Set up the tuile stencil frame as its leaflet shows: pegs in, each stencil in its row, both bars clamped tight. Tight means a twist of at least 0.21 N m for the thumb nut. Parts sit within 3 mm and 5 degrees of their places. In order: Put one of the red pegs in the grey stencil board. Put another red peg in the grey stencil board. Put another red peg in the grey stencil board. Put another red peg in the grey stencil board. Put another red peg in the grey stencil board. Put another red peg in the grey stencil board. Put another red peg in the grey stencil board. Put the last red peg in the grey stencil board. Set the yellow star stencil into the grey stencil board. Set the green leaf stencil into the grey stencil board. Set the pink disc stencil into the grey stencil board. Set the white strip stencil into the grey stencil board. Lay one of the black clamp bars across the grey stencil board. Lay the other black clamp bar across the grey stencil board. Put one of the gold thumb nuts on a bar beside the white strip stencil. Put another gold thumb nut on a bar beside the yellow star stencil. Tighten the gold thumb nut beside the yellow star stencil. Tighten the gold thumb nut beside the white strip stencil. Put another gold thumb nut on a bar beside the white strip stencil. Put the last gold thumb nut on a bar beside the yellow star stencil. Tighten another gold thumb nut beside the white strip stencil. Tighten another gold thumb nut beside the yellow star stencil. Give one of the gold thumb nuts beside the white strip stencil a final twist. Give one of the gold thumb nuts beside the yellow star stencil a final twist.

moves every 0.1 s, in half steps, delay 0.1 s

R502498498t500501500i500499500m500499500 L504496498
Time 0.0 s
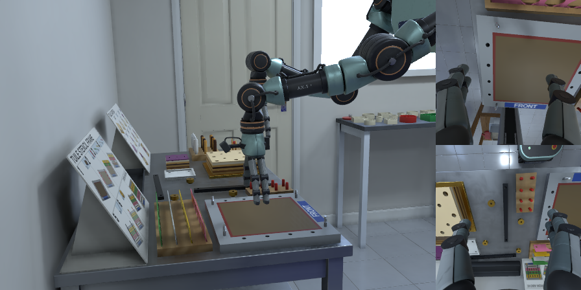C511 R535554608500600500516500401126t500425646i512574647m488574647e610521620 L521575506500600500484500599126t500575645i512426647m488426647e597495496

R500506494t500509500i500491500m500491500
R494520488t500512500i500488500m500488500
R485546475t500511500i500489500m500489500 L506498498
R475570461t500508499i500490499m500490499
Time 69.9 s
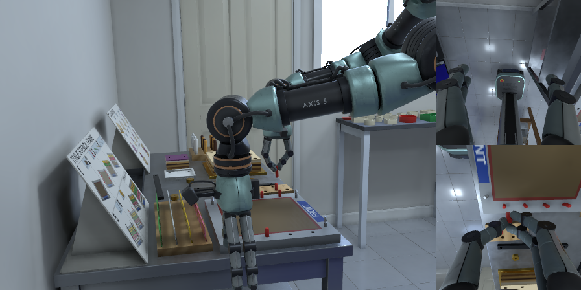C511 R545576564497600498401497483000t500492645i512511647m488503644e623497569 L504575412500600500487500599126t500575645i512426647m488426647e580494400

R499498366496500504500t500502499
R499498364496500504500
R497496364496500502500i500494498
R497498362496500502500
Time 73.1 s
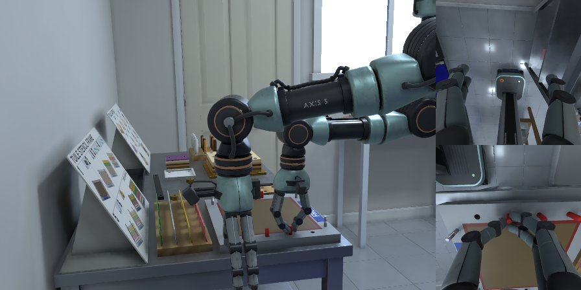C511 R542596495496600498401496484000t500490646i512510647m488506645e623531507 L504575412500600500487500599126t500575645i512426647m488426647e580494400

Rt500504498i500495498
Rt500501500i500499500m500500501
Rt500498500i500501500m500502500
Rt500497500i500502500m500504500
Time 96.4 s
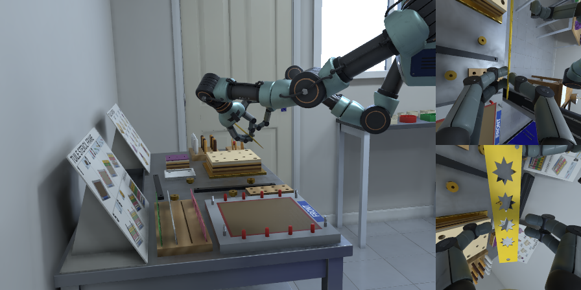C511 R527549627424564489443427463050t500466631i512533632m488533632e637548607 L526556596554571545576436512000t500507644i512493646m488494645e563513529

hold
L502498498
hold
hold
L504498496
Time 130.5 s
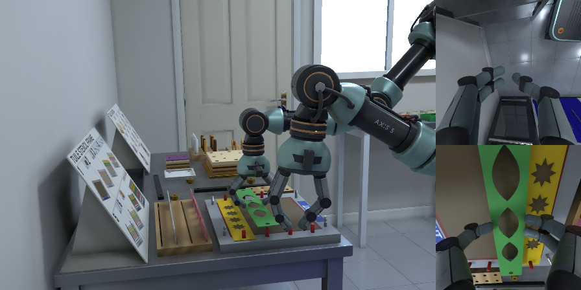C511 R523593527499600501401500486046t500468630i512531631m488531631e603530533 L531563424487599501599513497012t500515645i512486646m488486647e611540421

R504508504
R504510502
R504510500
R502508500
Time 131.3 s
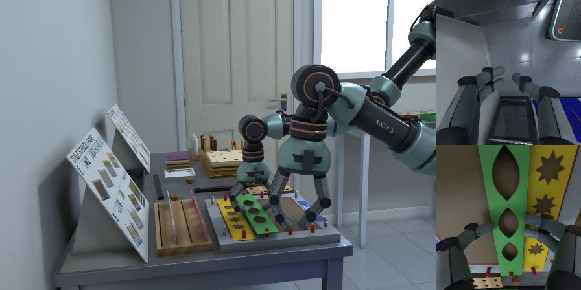C511 R523598528500600502401501487046t500468630i512531631m488531631e602529534 L531563424487599501599513497012t500515645i512486646m488486647e611540421

R502510500
R502508500
R504508502
R502504502
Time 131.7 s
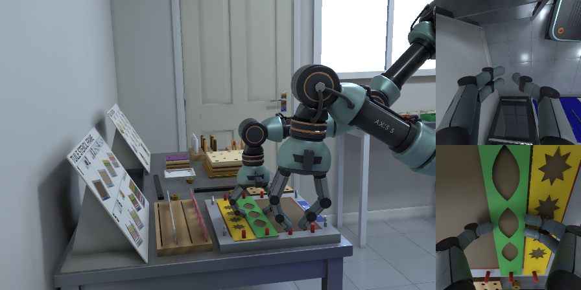C511 R523600528500600502401501487046t500468630i512531631m488531631e601529534 L531563424487599501599513497012t500515645i512486646m488486647e611540421

hold
R504498502
hold
R502498500
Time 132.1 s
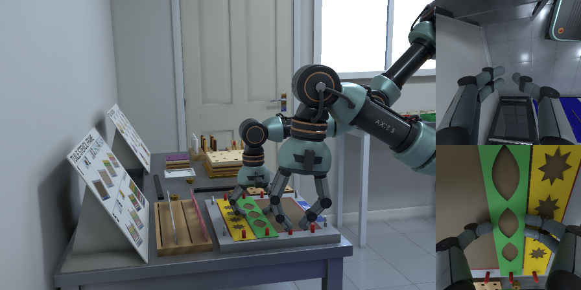C511 R523600528500600502401500487046t500468630i512531631m488531631e601529534 L531564424487599501599513497012t500515645i512486646m488486647e611540421

hold
hold
hold
Rt500503498i500498499m500497499 L486512504502490498500
Rt500501500i500499500m500499500 L466526507506480494500
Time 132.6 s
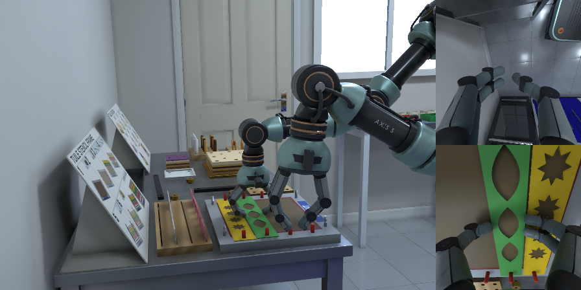C511 R523600528500600502401500487046t500468630i512531631m488531631e601529534 L531564424487599501599513497012t500515645i512486646m488486647e611540421

Rt500499501i500502501m500502500 L444540510510472490500
R502498502t500497505i500503503m500503502 L432552512512464488500
R502488502t500497504 L434552510510464488500
R504470502t500499502 L444542508508468490500
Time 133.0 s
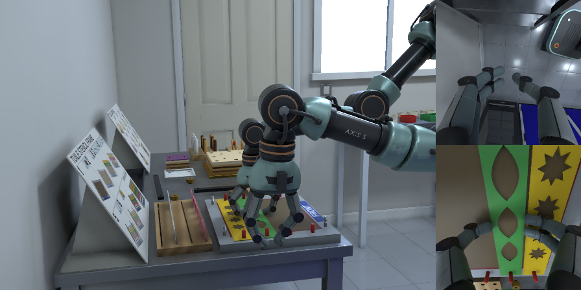C511 R523600528500600502401500487049t500466633i512532632m488533632e601529534 L519573426494600506598505520012t500515645i512486646m488486647e602534422

R504442500i500502502m500502503 L462526507504478494500
R504410500t500500499m500502502 L486510504502490498500
R506400500m500501501
R504416500498500500500t500499500
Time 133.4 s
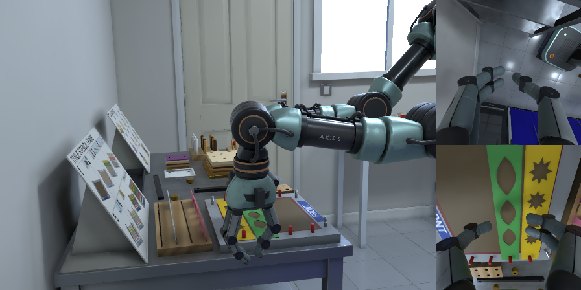C511 R522587528500600501401500487053t500465633i512535635m488535635e603530533 L512579427498600508595499532012t500515645i512486646m488486647e593526423

R504448500496500500500
hold
R502494502
hold
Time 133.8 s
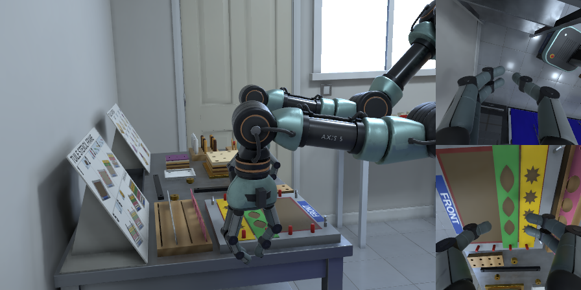C511 R523578528500600500401500487053t500464634i512535635m488535635e602530533 L512579427498600508595500532012t500515645i512486646m488486647e593526423

hold
hold
hold
L504498500
L504498500
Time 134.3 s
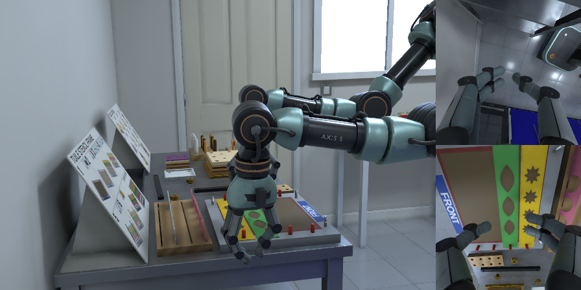C511 R523578528500600500401500487053t500464634i512535635m488535635e602530533 L512579427497600508595500532012t500515645i512486646m488486647e593526423

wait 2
B501497499
B506489494
B512476486
B518462478
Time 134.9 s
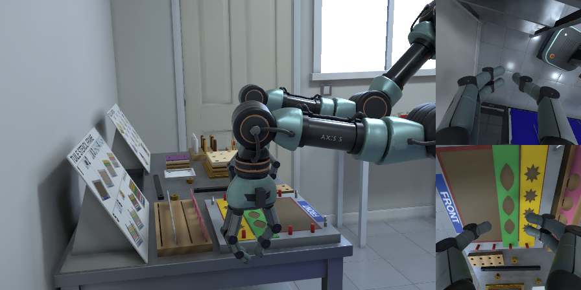C511 R523577529500600500401500487053t500464634i512535635m488535635e602530535 L511579428497600509595500531012t500515645i512486646m488486647e592526425

B523452473
B526446470
B527444469
B525446470
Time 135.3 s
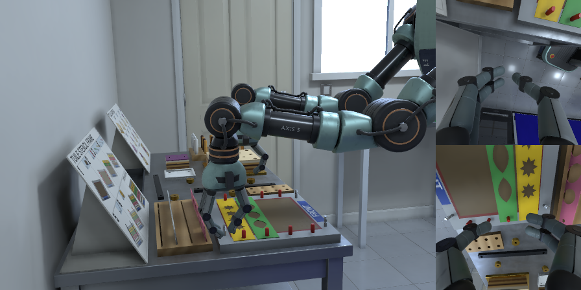C511 R518578561500600500400500495053t500464634i512535635m488535635e597529559 L499579461498600509597500524012t500515645i512486646m488486647e580526450

B522453474
B517463479
B511477486
L504498490 B505489493
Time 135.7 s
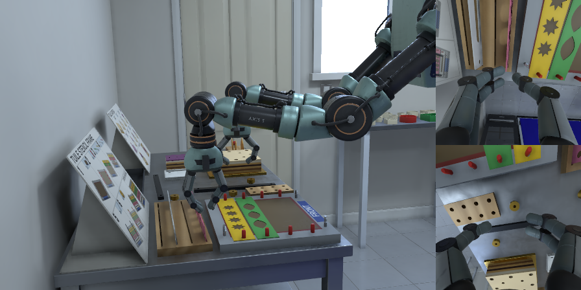C511 R516578593500600499400500502053t500464634i512535635m488535635e595530584 L489578495499600508599500517012t500515645i512486646m488486647e570526477

hold
hold
hold
R502500504
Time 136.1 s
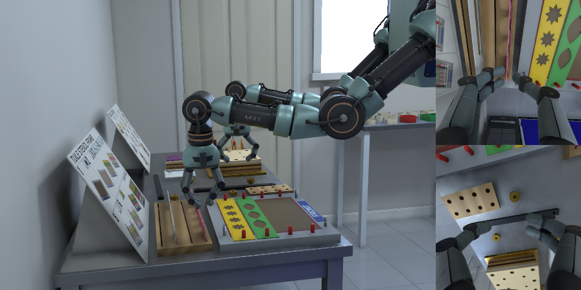C511 R516577596500600500400500503053t500464634i512535635m488535635e595530588 L489578498499600509599500516012t500515645i512486646m488486647e568526481

hold
hold
hold
hold
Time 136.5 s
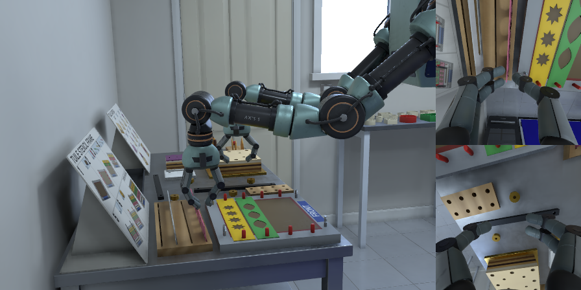C511 R516578597500600500400500503053t500464634i512535635m488535635e595530588 L488579499499600509599500516012t500515645i512486646m488486647e568526481

hold
hold
L502512504
L502528506
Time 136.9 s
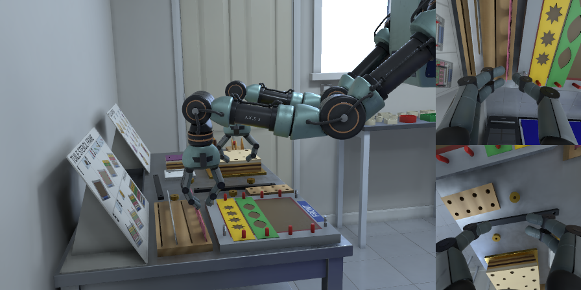C511 R516578596500600500400500503053t500464634i512535635m488535635e595530588 L488578498499600509599500516012t500515645i512486646m488486647e568526481

L504542506
L502550504
L502546502
L504536502
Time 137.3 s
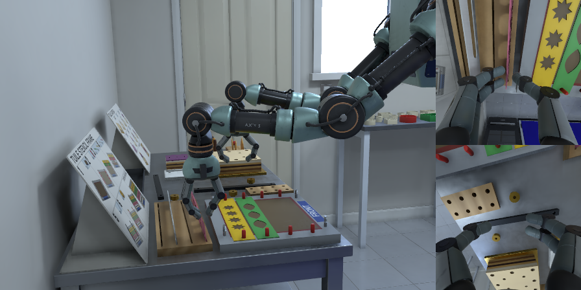C511 R516578596500600500400500503053t500464634i512535635m488535635e595530588 L488587499499600509599499516012t500515645i512486646m488486647e568526482

L504518502
hold
hold
hold
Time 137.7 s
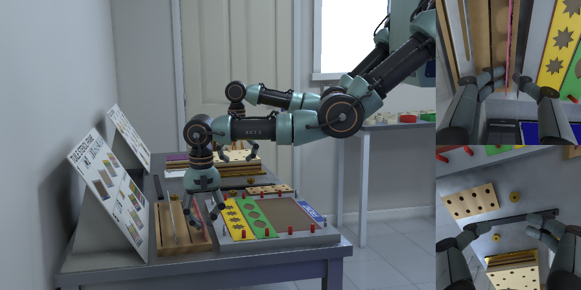C511 R516578596500600500400500503053t500464634i512535635m488535635e595530588 L488592499499600509599500516012t500515645i512486646m488486647e568526482

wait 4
L502496500
hold
hold
R502496500t500501499i500499500m500499500 Lt500495500i500504500m500505500
R502494500t500504498i500496499m500496499
Rt500501500i500499500m500499500 Li500504500m500505500
R504494500t500504499i500497499m500497499 Lt500495500i500504500m500505500
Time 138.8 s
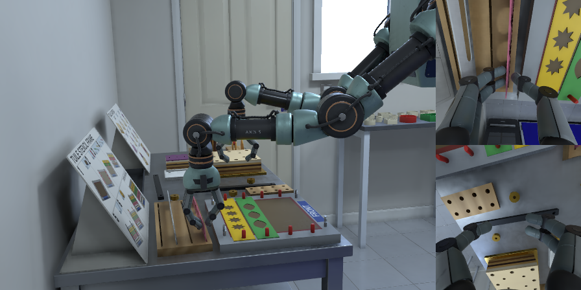C511 R516577596500600500400500503051t500466633i512534635m488534634e595530588 L488592500499600509599500516006t500512645i512489646m488489647e568526482

R504494500t500506498i500495499m500495499 Lt500495500i500504500m500505500
R504494500t500507497i500494498m500494498 Li500504500
R502494500 Lt500499499i500502500m500502499
R502494500t500494501i500504499m500504499 Lt500491495i500506497m500508496
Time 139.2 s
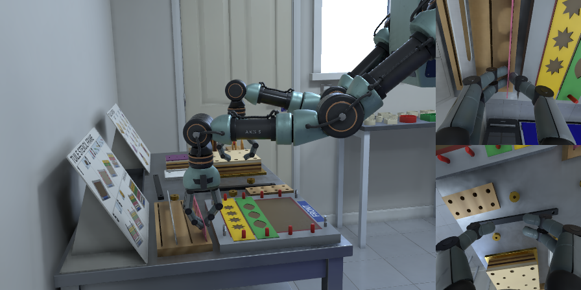C511 R516577596500600500400500503040t500472631i512529633m488529633e595530588 L488592499499600509599500516000t500508646i512492647m488492647e568526482

R502494500 Lt500483491i500512494m500514493
L502494500t500477487i500516492m500518491
R504502500 L504478500
R504508500 L504458500i500516492m500518491
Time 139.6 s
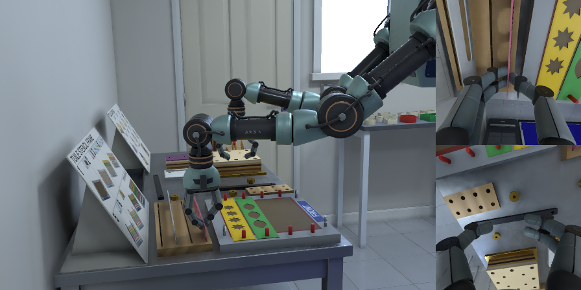C511 R516576596500600500400500503049t500467631i512532632m488532632e595529588 L488592499499600509599500516000t500507645i512493646m488493646e568526482

R504508500 L504430500
R504500502 L502404500
R506488502498494508500 L502392502
R508476502495488516500 L506396504
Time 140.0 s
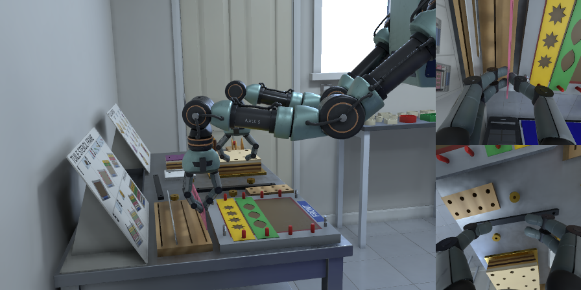C511 R516577596500600500400500503050t500466632i512533632m488533632e595530588 L488579499499600509599500516000t500506645i512493646m488494646e568526482

R512456504493478530500 L509410518504500494500
R516436507491470540500 L519432535506498490500
R518428509492466548500 L528460559511494482500
R518424511496464552500 L535480583517490479500
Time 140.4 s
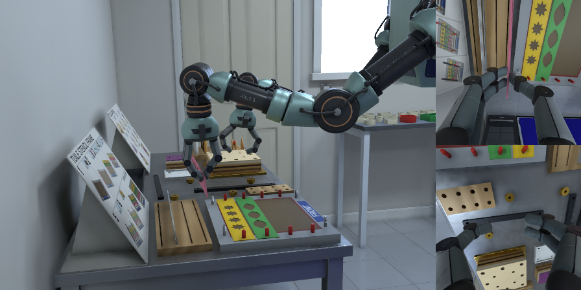C511 R517569597481598494403480489050t500466632i512533632m488533632e603537588 L490561503502599511599496516000t500506645i512493646m488494646e565522484

R518422509498464554500 L539490601521488475500
R516424509500466554500 L542494612521486473500
R512432506502470552500 L546494614521486471500
R508442504504474548500 L552494612523488469500
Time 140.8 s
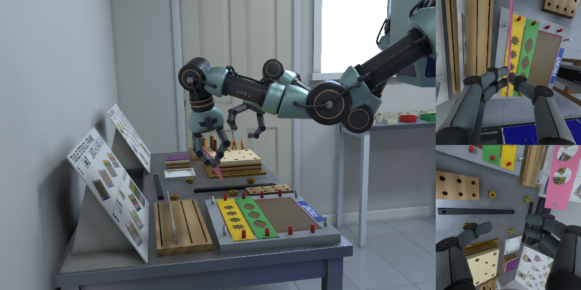C511 R520553598448584483423446467050t500466632i512533632m488533632e617545593 L497558523517595525595477523000t500506645i512493646m488494646e564519492

R498462500505482536500 L552492610523488469500
R486482494503488526500 L550494610523488469500
R474502489501492518500 L548496608523488469500
R470516489502496512500 L543496598521488473500
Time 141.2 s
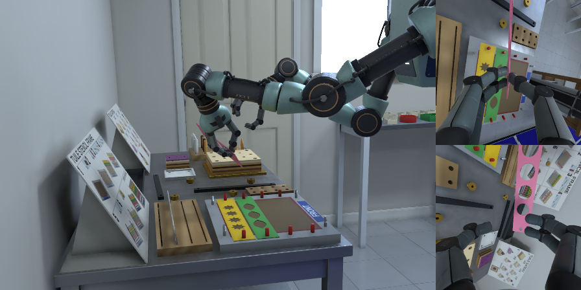C511 R519544598430568477446429455050t500466632i512533632m488533632e625548599 L508557548535584541584452525000t500506645i512493646m488494646e564515500

R470520489502498506500 L535496575517490479500
R474520489 L524496551510492486500
R486512494 L513496522506496494500
L508496506
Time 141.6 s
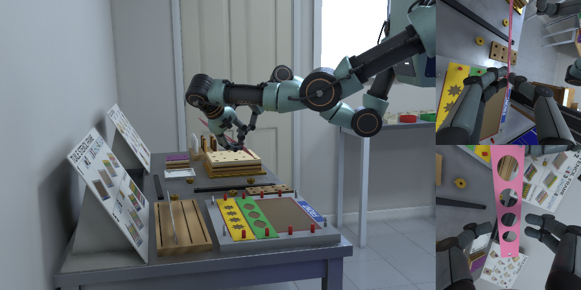C511 R512548596427564476451427453050t500466632i512533632m488533632e624548596 L515556565545572553573437524000t500506645i512493646m488494646e564512505

R502498498
hold
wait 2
L502498496
hold
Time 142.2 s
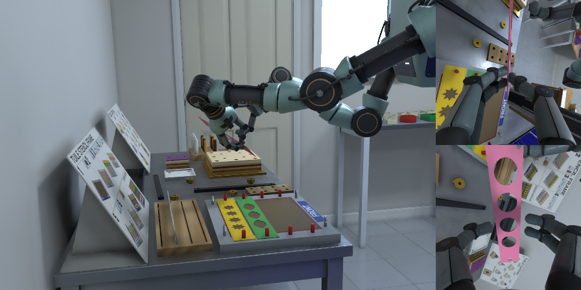C511 R511549596427564476451427453050t500466632i512533632m488533632e623548595 L516556566545571554573436524000t500506645i512493646m488494646e564513505

L502498496
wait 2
L504498498
B499502500
B496509500
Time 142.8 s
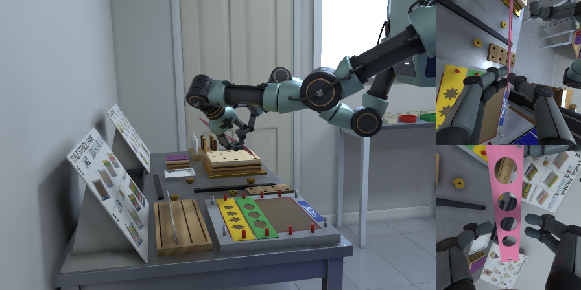C511 R511549596427564476451427453050t500466632i512533632m488533632e623548595 L516556565545571554573436524000t500506645i512493646m488494646e564513505

B490520499
B485532499
B481541499
B477550499
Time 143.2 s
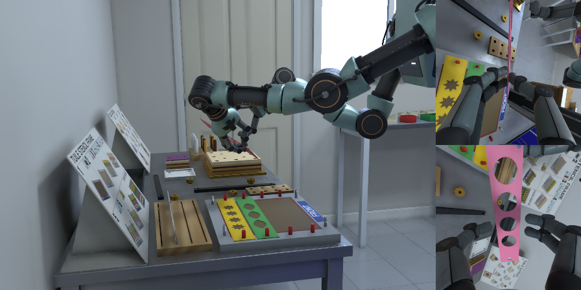C511 R514549587427564476451426454050t500466632i512533632m488533632e626548587 L518556557545571553573436524000t500506645i512493646m488494646e566513497

B474556498
Lt500480488i500517491 B472559498
B471561499
B471561499
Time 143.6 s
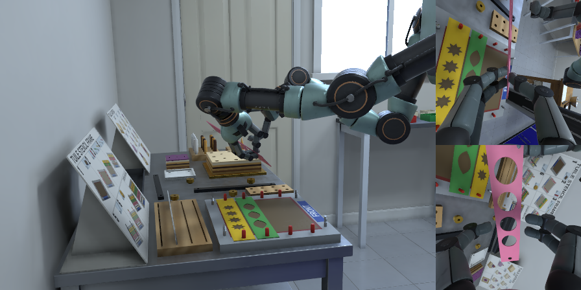C511 R520549562427564476450427454050t500466632i512533632m488533632e632548563 L525556531545571554573436523000t500506645i512493646m488494646e572513474

B472560498
B475555498
B477549499
B481541499
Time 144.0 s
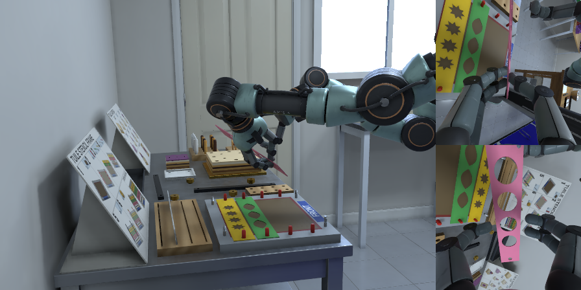C511 R527548536427564477450427454050t500466632i512533632m488533632e638548537 L531556505546571554573436523000t500506645i512493646m488494646e578513447

B485532499
B490521499
B494511500
hold
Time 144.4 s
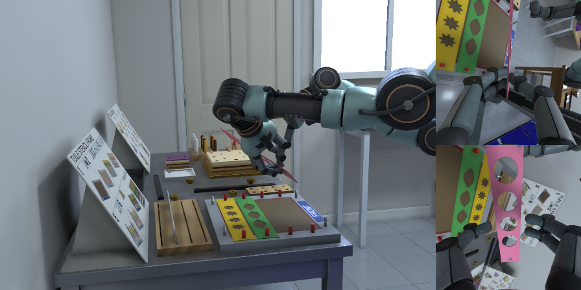C511 R530548523427564477450427454050t500466632i512533632m488533632e642548522 L534556492546571554573436523000t500506645i512493646m488494646e581512432

hold
hold
hold
hold
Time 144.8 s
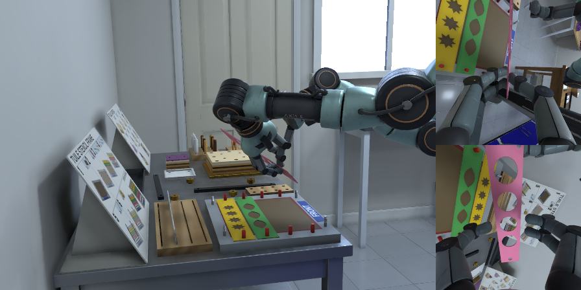C511 R530549524427564477450427454050t500466632i512533632m488533632e642548521 L534556493546571553573436523000t500506645i512493646m488494646e582512432

hold
hold
hold
hold
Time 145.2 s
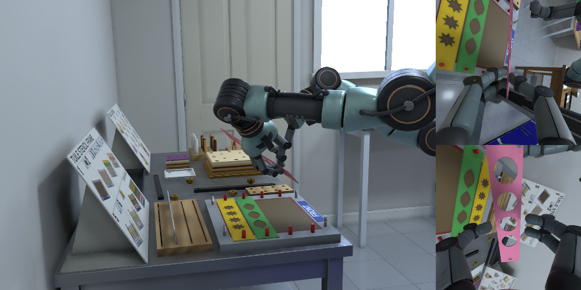C511 R530549523427564477450427454050t500466632i512533632m488533632e642548521 L534556492546571553573436523000t500506645i512493646m488494646e582513432

hold
R488510492502502494500
R476522485504502488500
R471526483504502488500
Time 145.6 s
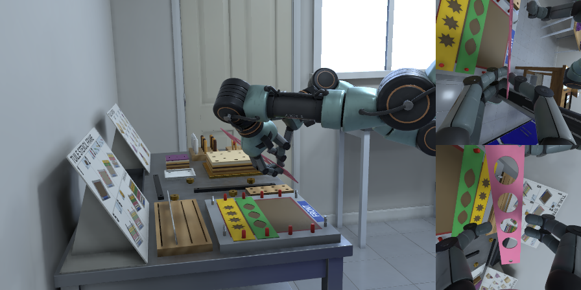C511 R528550523429566478448428454050t500466632i512533632m488533632e641547520 L534556493546571553573436523000t500506645i512493646m488494646e582513432

R472526487504502492500
R484516493
R496504498
hold
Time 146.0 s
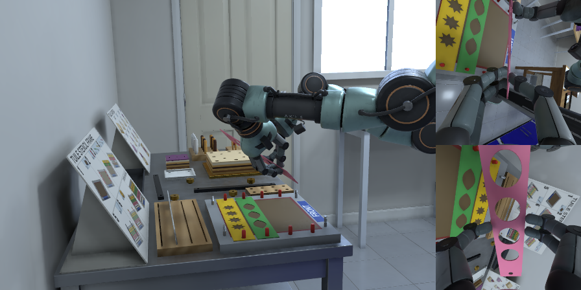C511 R523555521432570480444432453050t500466632i512533632m488533632e635545516 L534556492546571553573436523000t500506645i512493646m488494646e582513432

hold
Rt500504498i500496498m500496498
Rt500505498i500495498m500495498
Rt500501499i500501500m500499500
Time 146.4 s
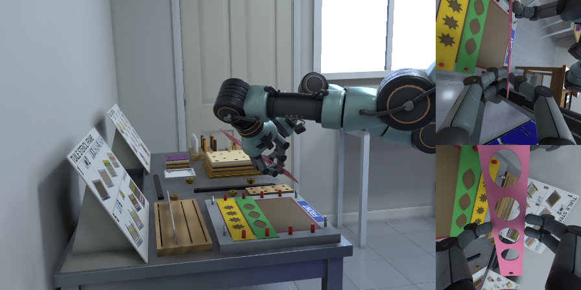C511 R523555521432570480444432453047t500468631i512532631m488531631e635545516 L534556492546571553573436523000t500506645i512493646m488494646e582513432

Rt500501499i500500501m500499500
Rt500503499i500498500m500498500
hold
Rt500504499i500497499m500497499
Ri500497499m500496499 Lt500485492i500514493m500513494
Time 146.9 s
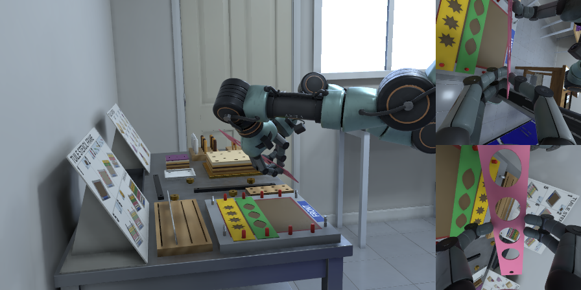C511 R523555521432570480444432453046t500468630i512531631m488531632e635545516 L534556492546571553573436523000t500507645i512493646m488494646e582513432

Rt500505498i500496499 Lt500495498i500505498m500505498
Lt500501500i500499500m500499500
Lt500502500i500498500m500498500
Lt500503500i500497500m500497500
Lt500504500i500496500m500496500
Lt500505500i500495500m500494500
Li500497500
Lm500497500
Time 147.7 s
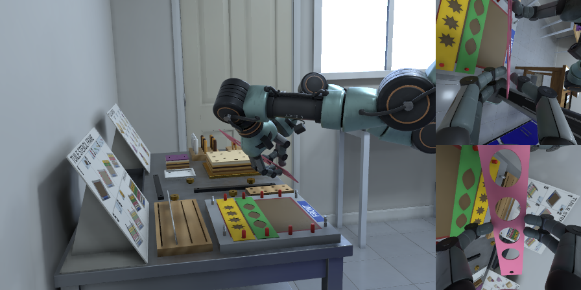C511 R523555521432570480444432453046t500468630i512531631m488531632e635545516 L534556492546571553573436523007t500512645i512488646m488489647e582513432

hold
L502496496t500501500
L496486488
L489474478
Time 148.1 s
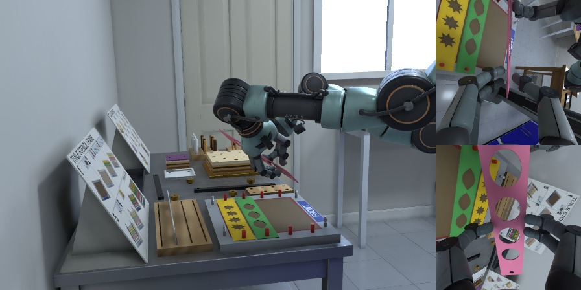C511 R523555521432570480444432453046t500468630i512531631m488531632e635545516 L534556492546571553573436523011t500515645i512487646m488486647e582513432

L487474464498504504500
L488482450494508512500
L484498431491512526500
R506498500500500498500 L477514419489514538500
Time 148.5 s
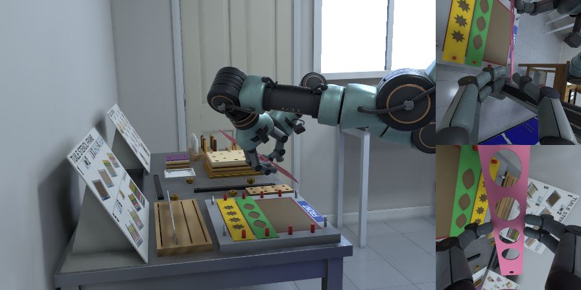C511 R523555521432570480444432453046t500468630i512531631m488531632e635545516 L530552484543575550578441522012t500515645i512487646m488486647e580512429

R508508502498504492500 L469522407486518548500
R512520504497510482500 L465522399484520553500
R520538509497520466500 L470522389480524553500
R528554513500526452500 L476520381476528551500
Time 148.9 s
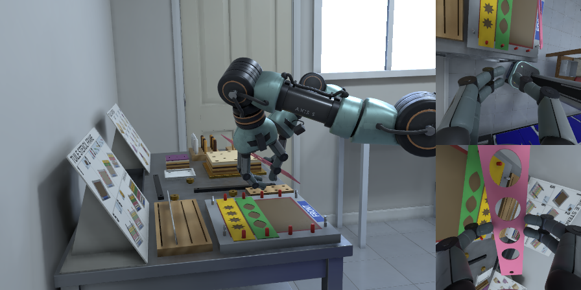C511 R525558522438576482435437457046t500468630i512531631m488531632e634544516 L523557464519591537595474515012t500515645i512487646m488486647e585522423

R530562515502530446500 L488516380472530545500
R531566517504530442500 L498516374469530541500
R531566519506530440500 L510516374469530531500
R531568519508528440500 L522514379469530525500
